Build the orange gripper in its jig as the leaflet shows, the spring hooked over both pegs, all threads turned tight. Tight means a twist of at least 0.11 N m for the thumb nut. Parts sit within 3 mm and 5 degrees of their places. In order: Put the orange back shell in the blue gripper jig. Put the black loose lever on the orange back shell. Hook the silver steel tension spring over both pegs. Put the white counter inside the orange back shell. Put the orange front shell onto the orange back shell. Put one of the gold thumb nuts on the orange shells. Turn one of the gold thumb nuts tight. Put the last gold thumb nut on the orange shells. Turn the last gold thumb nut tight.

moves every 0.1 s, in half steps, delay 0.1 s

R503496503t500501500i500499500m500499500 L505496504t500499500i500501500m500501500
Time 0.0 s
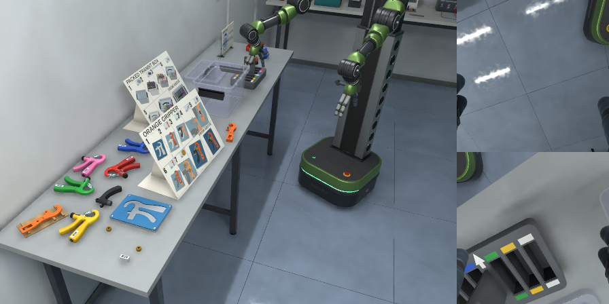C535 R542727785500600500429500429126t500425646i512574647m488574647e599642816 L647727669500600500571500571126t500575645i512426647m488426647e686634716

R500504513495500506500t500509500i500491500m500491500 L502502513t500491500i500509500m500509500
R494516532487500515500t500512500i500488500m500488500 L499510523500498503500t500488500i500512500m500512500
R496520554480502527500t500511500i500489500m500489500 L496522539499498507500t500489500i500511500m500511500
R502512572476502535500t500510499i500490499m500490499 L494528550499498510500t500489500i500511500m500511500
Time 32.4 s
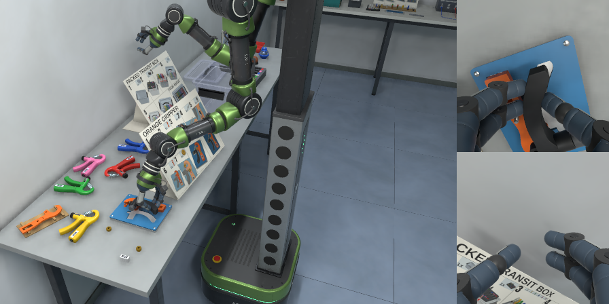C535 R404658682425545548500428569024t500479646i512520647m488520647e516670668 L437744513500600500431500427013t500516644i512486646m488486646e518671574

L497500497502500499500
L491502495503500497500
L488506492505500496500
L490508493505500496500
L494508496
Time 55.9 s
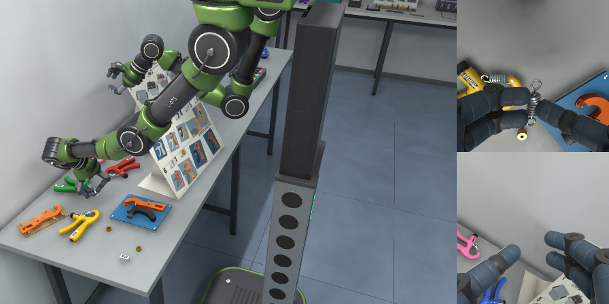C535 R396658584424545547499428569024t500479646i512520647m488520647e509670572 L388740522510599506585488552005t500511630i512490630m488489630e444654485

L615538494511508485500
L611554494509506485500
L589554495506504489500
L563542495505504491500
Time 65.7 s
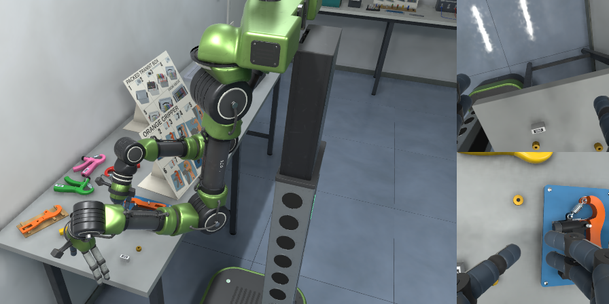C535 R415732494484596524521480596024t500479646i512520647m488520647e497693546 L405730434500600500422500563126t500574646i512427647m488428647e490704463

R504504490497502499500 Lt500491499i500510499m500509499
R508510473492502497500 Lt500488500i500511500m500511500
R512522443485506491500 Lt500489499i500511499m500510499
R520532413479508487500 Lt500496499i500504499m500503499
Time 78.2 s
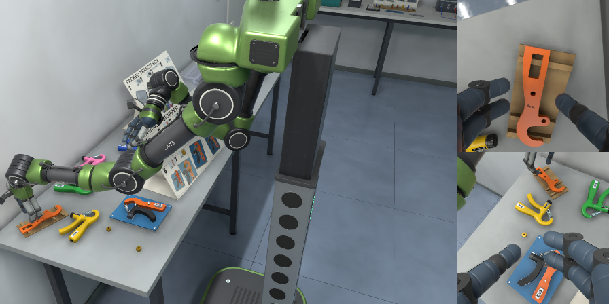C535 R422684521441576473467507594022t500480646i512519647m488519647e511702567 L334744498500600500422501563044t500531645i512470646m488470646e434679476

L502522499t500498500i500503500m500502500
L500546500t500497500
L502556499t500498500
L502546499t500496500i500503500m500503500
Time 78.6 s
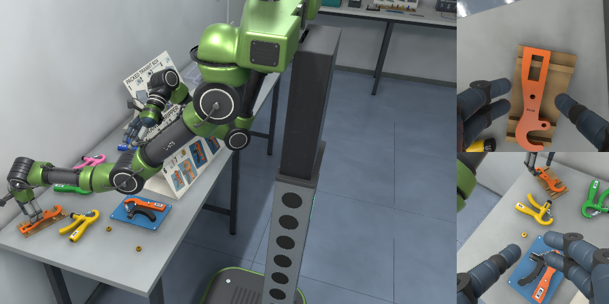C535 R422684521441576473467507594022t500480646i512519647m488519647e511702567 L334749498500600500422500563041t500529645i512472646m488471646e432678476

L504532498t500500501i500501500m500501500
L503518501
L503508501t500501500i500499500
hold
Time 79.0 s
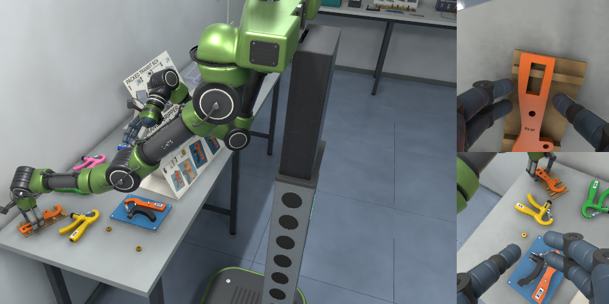C535 R422684521441576473467507594022t500480646i512519647m488519647e511702567 L334755497500600500422500563038t500529646i512473646m488473646e431676476

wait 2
Lt500496500i500504500m500504500
Lt500495500i500505500
Lt500495500m500504500
Lt500495500i500505500m500504500
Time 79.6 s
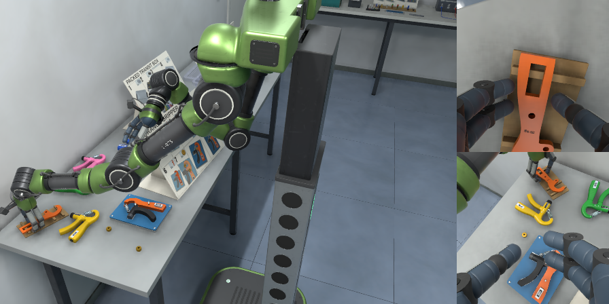C535 R422684521441576473467507594022t500480646i512519647m488519647e511702567 L334755498500600500422500563032t500525645i512476646m488476646e431677476

Lt500495500i500505500m500504500
Lt500495500m500504500
Lt500501500i500499500m500504500
Lt500501500i500499500m500504501
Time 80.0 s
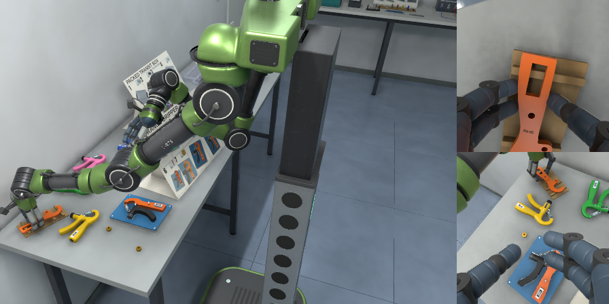C535 R422684521441576473467507594022t500480646i512519647m488519647e511702567 L334755498500600500422500563025t500521646i512478647m488480646e431677476

Lt500496499i500504499m500501500
Lt500488496i500509498m500505498
Lt500482493i500513496m500509496
Lt500483493i500513496m500511496
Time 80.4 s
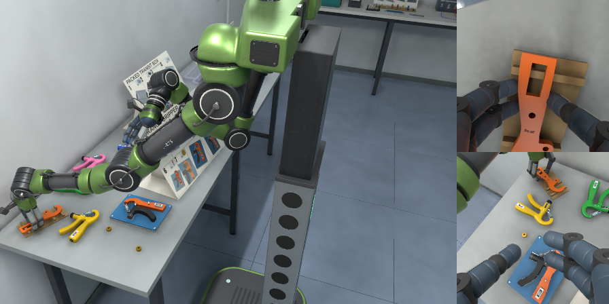C535 R422684521441576473467507594022t500480646i512519647m488519647e511702567 L334755498500600500422500563023t500520645i512479647m488481647e431677476

L503494501i500514496
L503480501t500485495m500512496
L504464500500504500500i500514495
L512440503500514500500
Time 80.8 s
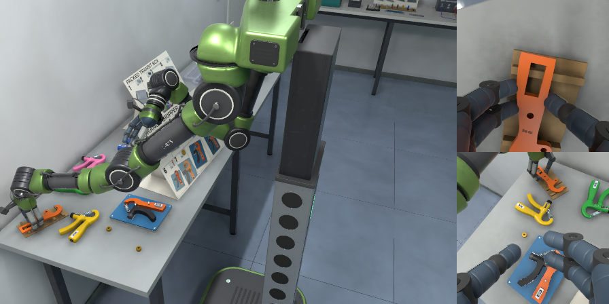C535 R422684521441576473467507594022t500480646i512519647m488519647e511702567 L334753498500600500422500563022t500519645i512479647m488481646e432677476

L520424507499530498500
L538430512499552498500
L551450517500570500500
L564474518502580499500
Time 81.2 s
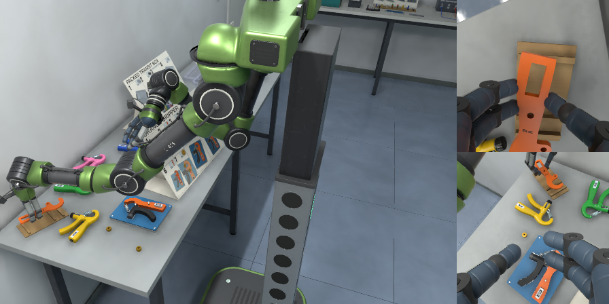C535 R422684521441576473467507594022t500480646i512519647m488519647e511702567 L338742499500600499437501578022t500519645i512479647m488481646e436681475

L569490519502584499500
L575494518502586499500
L579496516502586499500
L574494514502576499500
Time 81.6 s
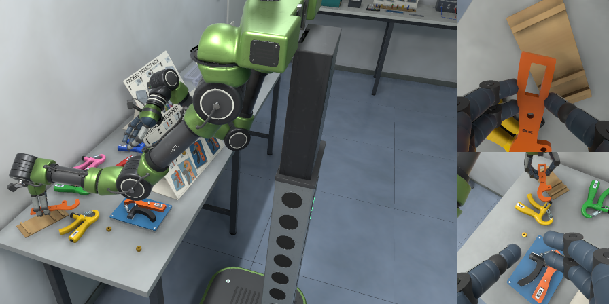C535 R422684521441576473467507594022t500480646i512519647m488519647e511702567 L350740502499600500483500598022t500519645i512479647m488481646e440685475

L562496513501562497500
L541496509499540498500
hold
hold
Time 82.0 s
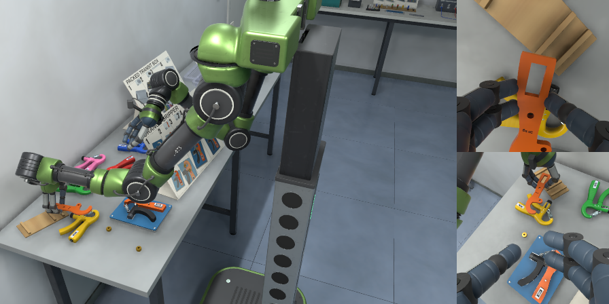C535 R422684521441576473467507594022t500480646i512519647m488519647e511702567 L359739504499600500517500599022t500519645i512479647m488481646e443686475

hold
hold
R503494501 L503494501
R503484501e496486500 L503484501e496484500
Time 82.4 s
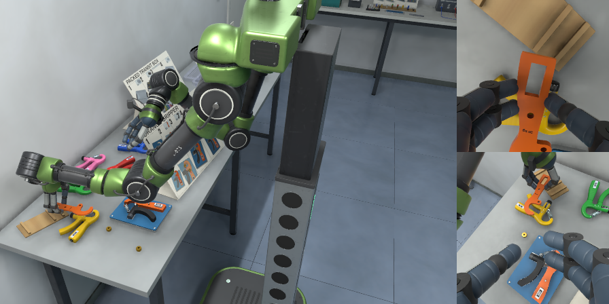C535 R422684521441576473467507594022t500480646i512519647m488519647e511702567 L359740504500600500518500598022t500519645i512479647m488481646e442686475

R503470501e497470499 L503468501e496468500
R503454501e497454499 L503452501e496452500
R504442500e493446499 L504440500e496446500
R504436500e488444498 L504434500e496444500
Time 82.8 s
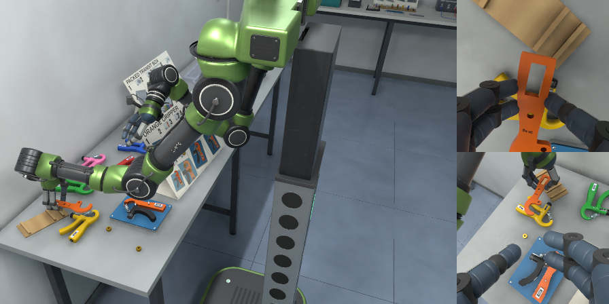C535 R422678522441576473467507594022t500480646i512519647m488519647e510695567 L359734504500600500518500598022t500519645i512479647m488481646e442680475

R504440500e491446499 L503440501e496444500
R503446501e496448500 L502446499e496446500
R503450501e498448501 L500450500e496446500
R503448501e497448499 L503446501e496446500
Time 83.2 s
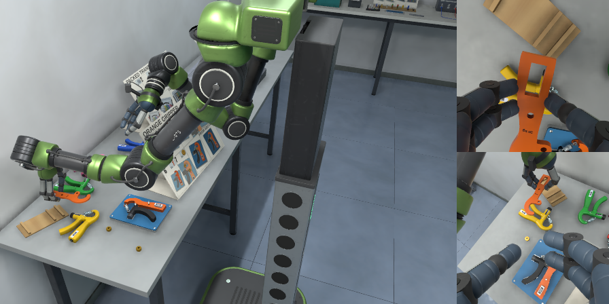C535 R422668521441576473467507594022t500480646i512519647m488519647e509686567 L360723504500600500518500598022t500519645i512479647m488481646e442671475

R503448501e497448499 L503446501e496446500
R503448501e497448499 L503446501e496446502
R503448501e498448501 L503448501e496446500
R503452501e500448500 L503450501e496446500
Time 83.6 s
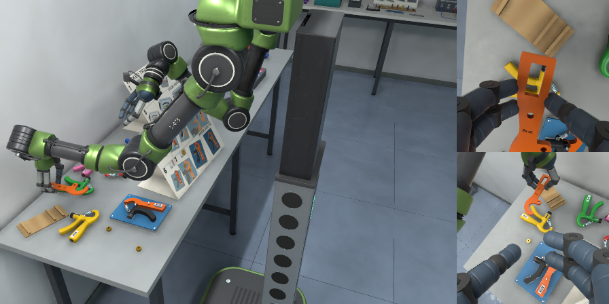C535 R422659521441576473467507594022t500480646i512519647m488519647e509677567 L359714504500600500518500598022t500519645i512479647m488481646e442662475

R503460501e507450501 L503460501e498446501
Re507466501 L503476501t500486495m500513495e498462501
R504490500
L504496500
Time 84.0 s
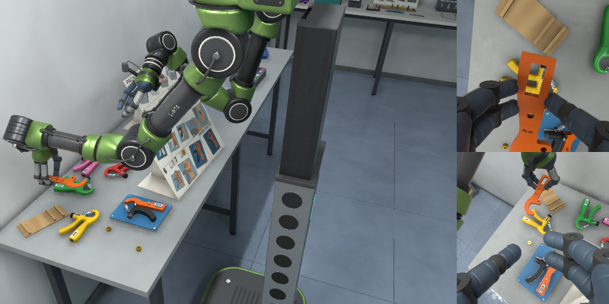C535 R422653521441576473467507594022t500480646i512519647m488519647e511670567 L359708504500600500518500598022t500519645i512479647m488481646e442655475

hold
hold
hold
L518512507497522503500
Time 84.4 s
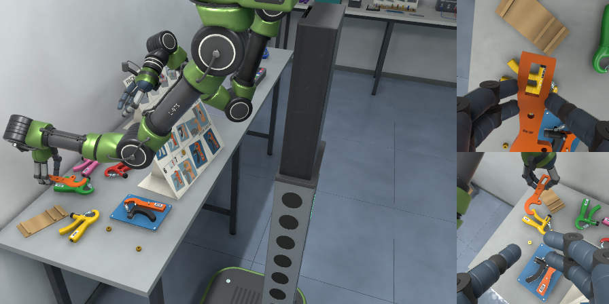C535 R422653521441576473467507594022t500480646i512519647m488519647e511671567 L359708504500600500518500598022t500519645i512479646m488481646e442655475

L534530514494544507500
L552548521492568512500
L561558526491582515500
L569564529490590517500
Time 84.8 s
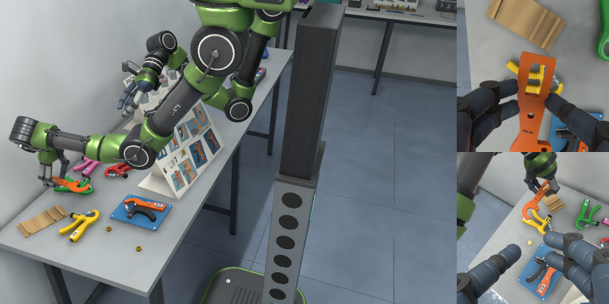C535 R422653521441576473467507594022t500480646i512519647m488519647e511671567 L365714506495600497544505589022t500519645i512479646m488481646e447658477

R503498501 L569564529488592518500
L570562527486592519500
L569560525486592519500
L571556524486592517500
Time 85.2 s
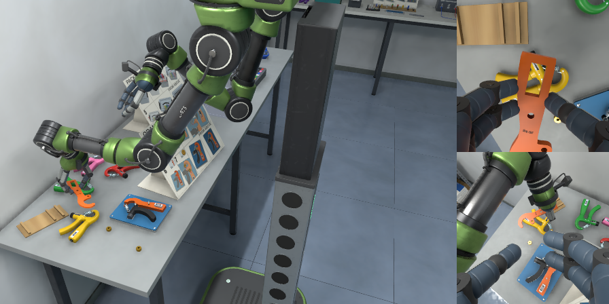C535 R422653521441576473467507594022t500480646i512519647m488519647e511670567 L376726511481598497584518552022t500519645i512479646m488481646e457663480

L568552523485592515500
L570546522484594513500
L570540520483594512500
L571532520482594508500
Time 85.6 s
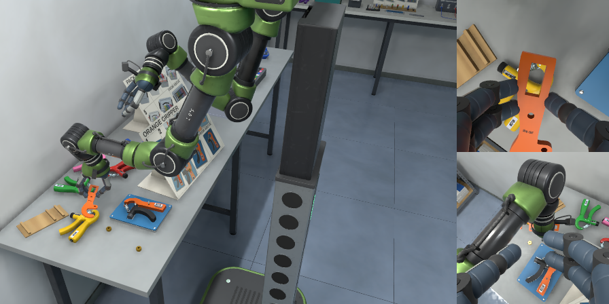C535 R422653521441576473467507594022t500480646i512519647m488519647e510670567 L388735515471596501596529497022t500519645i512479646m488481646e468667481

L571526520481592506500
L573520519480592504500
L575514518478592500500
L579508516479592496500
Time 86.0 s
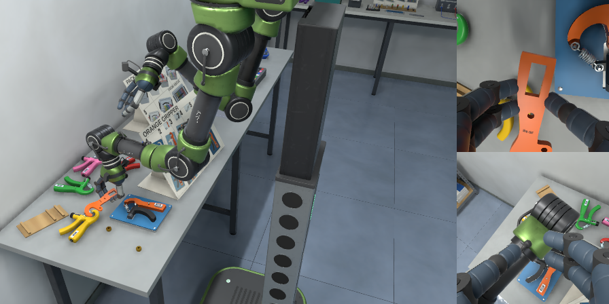C535 R422653522441576473467507594022t500480646i512519647m488519647e510670567 L400740519470595507577528443022t500519645i512479646m488481646e478670480

L582502515478592494500
L586500513478592490500
L592500513478592485500
L598504510479590481500
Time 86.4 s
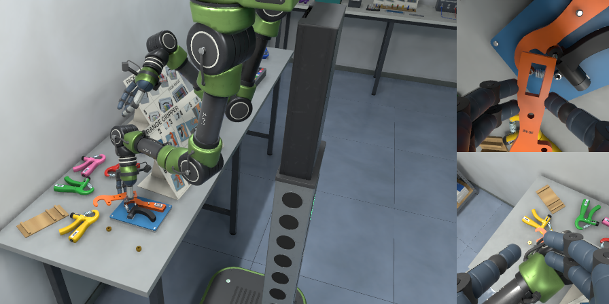C535 R422653522441576473467507594022t500480646i512519647m488519647e510670567 L415741521479597509534516407022t500519645i512479646m488481646e487672477

L602508509477586477500
L592512506479574476500
L574514505482558479500
L545512503490534487500
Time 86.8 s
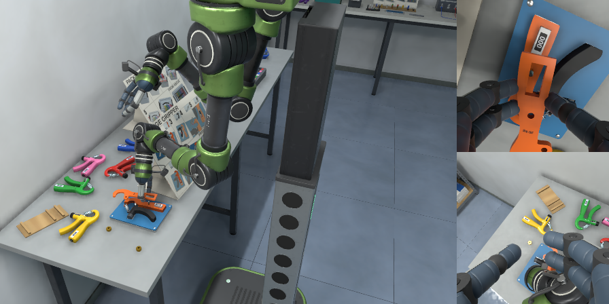C535 R422653521441576473467507594022t500480646i512519647m488519647e510670567 L432742523496600502486502401022t500519645i512479646m488481646e492673474

L522506501
hold
hold
hold
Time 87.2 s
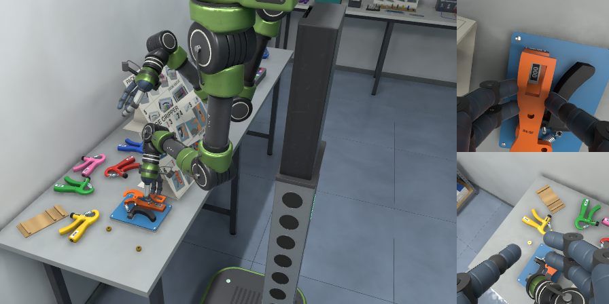C535 R422653522441576473467507594022t500480646i512519647m488519647e510670567 L436744523500600499476499403022t500519645i512479646m488481646e493673474

hold
hold
L500500500
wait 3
L501506497502498499500t500487496i500514495
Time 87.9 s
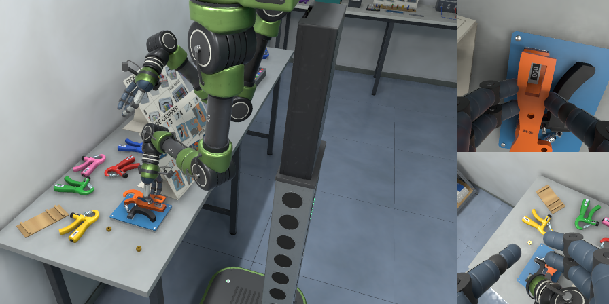C535 R422653522441576473467507594022t500480646i512519647m488519647e510670567 L436744523500600499476500403022t500519645i512479646m488481646e493673474

L501514497
L499520498504496498500
L500518500
L500516500
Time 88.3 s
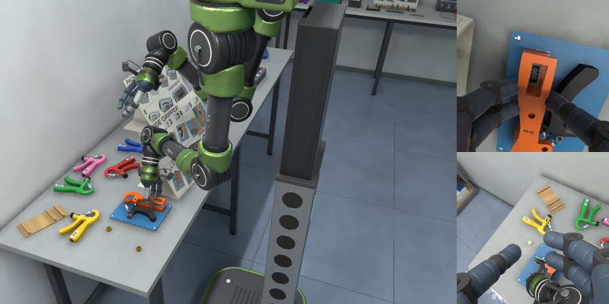C535 R422653522441576473467507594022t500480646i512519647m488519647e510670567 L435747523501600501478501403022t500520645i512480646m488482646e492673474

L502512499
L502510499
L502510499
L502512499
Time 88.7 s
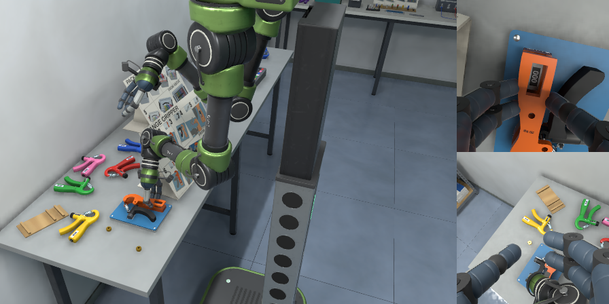C535 R422653522441576473467507594022t500480646i512519647m488519647e510670567 L435749523501600501478501403022t500520645i512480646m488482646e492673474

L502512499
L502514499
L502514499
hold
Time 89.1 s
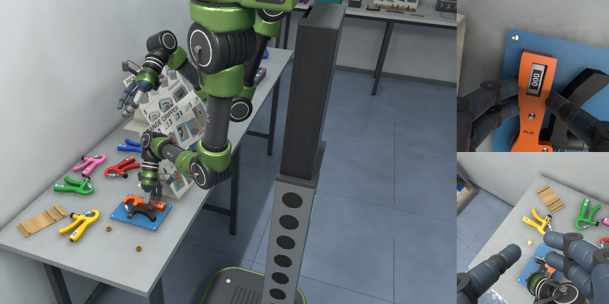C535 R422653522441576473467507594022t500480646i512519647m488519647e510670567 L435752523501600501478501403022t500520645i512480646m488482646e492673475

hold
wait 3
Lt500492498i500507498m500506498
Lt500501500i500501500m500501500
Lt500502500i500498500m500498500
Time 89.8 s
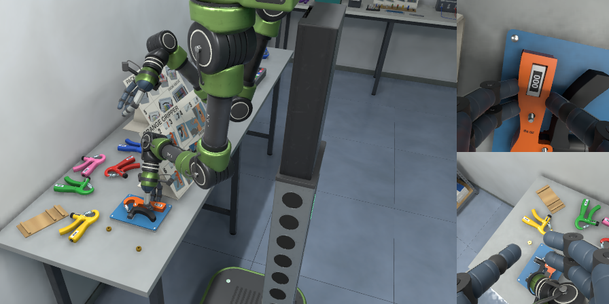C535 R422653522441576473467507594022t500480646i512519647m488519647e510670567 L435752523501600501478502403023t500520646i512480646m488482646e492673475

Lt500503500i500497500m500497500
Lt500503500i500497500m500497500
L502500499
Lt500503500
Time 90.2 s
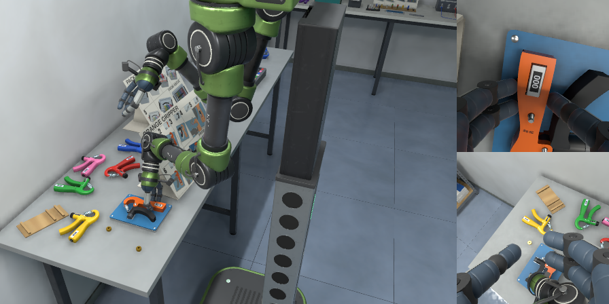C535 R422653522441576473467507594022t500480646i512519647m488519647e510670567 L435752523501600501478501403028t500522645i512476646m488479646e492673475

Lt500503500i500501500
Lt500504500
hold
L502496499t500504501
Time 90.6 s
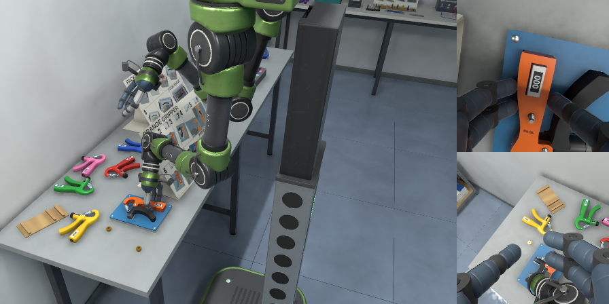C535 R422653522441576473467507594022t500480646i512519647m488519647e510670567 L435752523501600501478501403028t500523645i512477646m488478646e492673475

L501492497t500504501
L501484497t500504501
L501476497t500504501
L500468500
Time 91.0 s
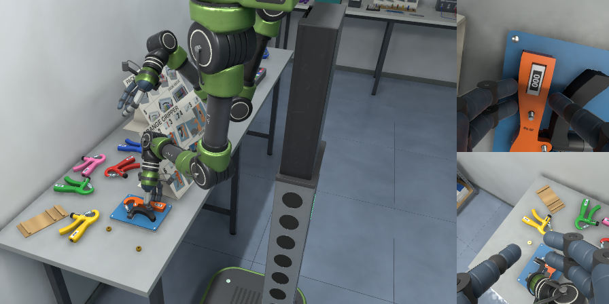C535 R422653522441576473467507594022t500480646i512519647m488519647e510670567 L435750523501600501478501403031t500525645i512477646m488478646e492673474

L500464500
L501464502t500499500i500499500m500499500
L503470501m500498500
L503480501
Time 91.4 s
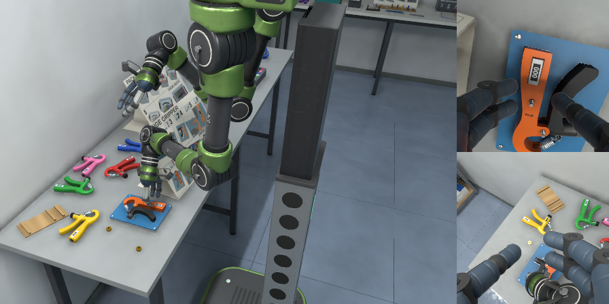C535 R422653521441576473467507594022t500480646i512519647m488519647e510670567 L435744523501600501478502402033t500527646i512477646m488477646e493673474

L502488499
L502496499
hold
hold
L500494480502498499500
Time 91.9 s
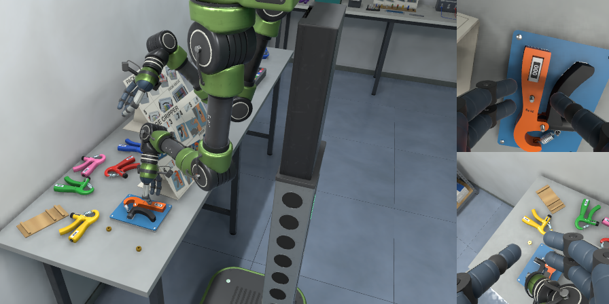C535 R422653522441576473467507594022t500480646i512519647m488519647e510670567 L435743523501600501478501403033t500526646i512476646m488476646e493673473

L496488456502498495500
L493480418501498493500
L490472389501500493500
L489466368502500495500
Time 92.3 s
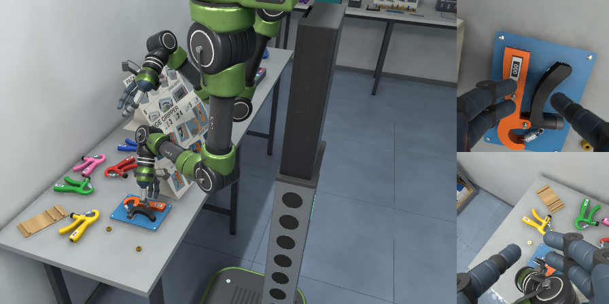C535 R422653522441576473467508594022t500480646i512519647m488519647e510670567 L434740511505600503479504402033t500526646i512476646m488476646e498673468

R503502497503498501500 L490460359
R504518490512484508500 L491456356
R506540482522466517500 L493450357
R506564473533446527500 L496446358497502503500
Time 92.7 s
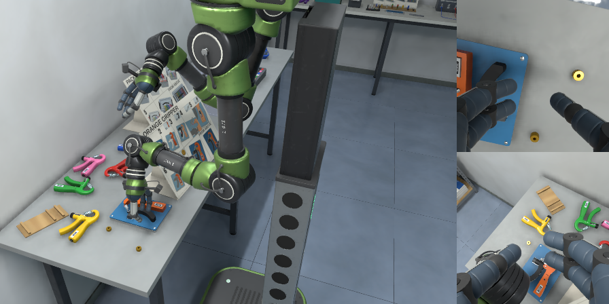C535 R422656520440575473459500591022t500480646i512519647m488519647e511671567 L432733486506600504479506402033t500526646i512476646m488476646e509672462

R506578467538434534500 L498442362
R506584463542426537500 L500438363496500506500
R508584462542424537500 L500434363
R508582462542422537500 L503432364
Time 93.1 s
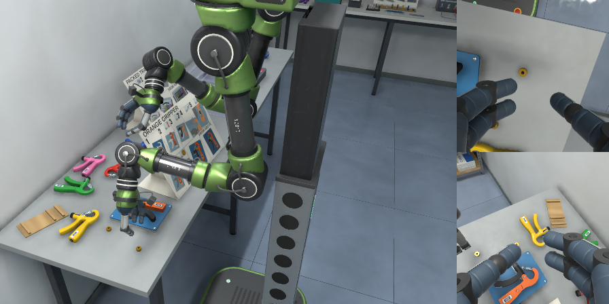C535 R423670514438570464429469563022t500480646i512519647m488519647e514671567 L432722462504600504479505402033t500526646i512476646m488476646e519671465

R508582462542422537500 L504432366497500503500
R506582463541420535500 L505432369495500504500
R508580462540420533500 L506436376495500504500
R508578462538418534500 L506446397495500504500
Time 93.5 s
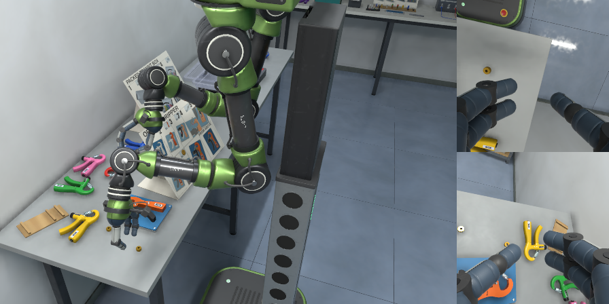C535 R423684507443567452420442514022t500480646i512519647m488519647e515671565 L432710439502600503479504402033t500526646i512476646m488476646e518671472

R508576462537418532500 L505460424495500504500
R508574464537418530500 L503476457
R508572464539418529500 L503488481
R507572466538416527500
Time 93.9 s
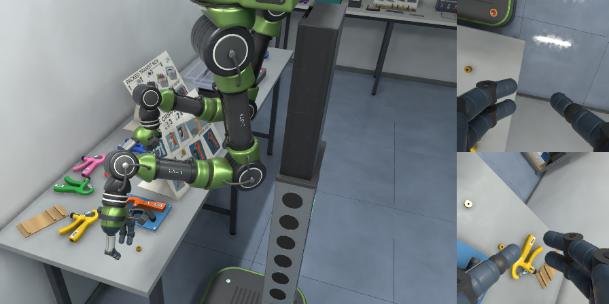C535 R425698500457570442438431462022t500480646i512519647m488519647e512671562 L433705429501600502479502402033t500526646i512476646m488476646e515672474

R506568467537416526500
R506568469536414524500
R506564467534414524500
R506562469534414523500
